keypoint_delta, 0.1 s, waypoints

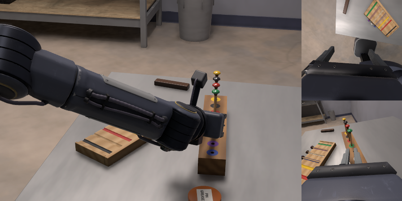R 115 529 952, 34 41 85, 93 0 -38, 13. L -136 297 1253, 0 100 0, -14 0 -99, 110. Camera 607, -1 45 89, 100 1 0

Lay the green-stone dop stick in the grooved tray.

R505502514488502503511502495 L500500500501501500501501500
